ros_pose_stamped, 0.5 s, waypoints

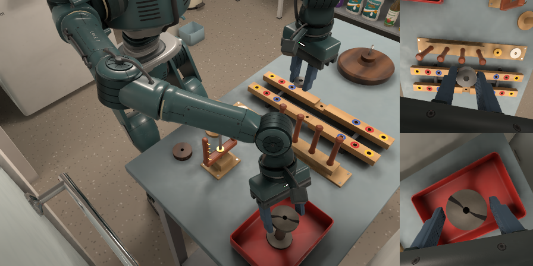R 687 -183 101, 33 -9 -94, -27 -96 0, 69. L 542 38 249, 0 0 -100, -99 16 0, 29. Base. Camera 820 -498 736, -51 42 -75, 69 73 -6
right_pose: {position: {x: 0.6869, y: -0.1825, z: 0.1013}, orientation: {x: 0.976, y: -0.136, z: 0.170, w: 0.021}}
right_gripper: {position: 0.0691}
left_pose: {position: {x: 0.5421, y: 0.0382, z: 0.2491}, orientation: {x: 0.650, y: -0.760, z: -0.001, w: 0.001}}
left_gripper: {position: 0.0286}
base: {forward: 0.0000, left: 0.0000, turn_left: 0.000}

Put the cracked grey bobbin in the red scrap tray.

right_pose: {position: {x: 0.6848, y: -0.1818, z: 0.1366}, orientation: {x: 0.976, y: -0.138, z: 0.167, w: 0.020}}
right_gripper: {position: 0.0700}
left_pose: {position: {x: 0.5419, y: 0.0383, z: 0.2494}, orientation: {x: 0.650, y: -0.760, z: -0.001, w: 0.001}}
left_gripper: {position: 0.0149}
